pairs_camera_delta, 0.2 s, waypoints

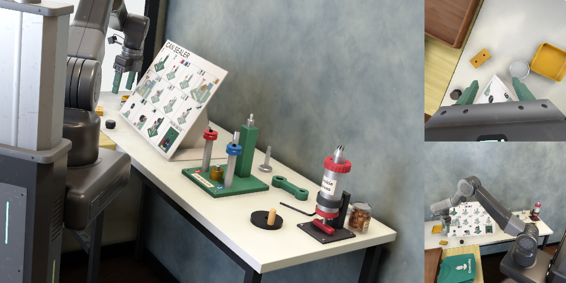R -311 -185 2064, -28 88 37, 41 -24 88, 76. Base. Camera 642, 14 -93 -33

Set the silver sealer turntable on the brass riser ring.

position x=+4 y=+4 z=+45 rotation rx=-5.2 ry=+19.6 rz=+2.6 | base forward=+0 left=+1 turn_left=+0.0
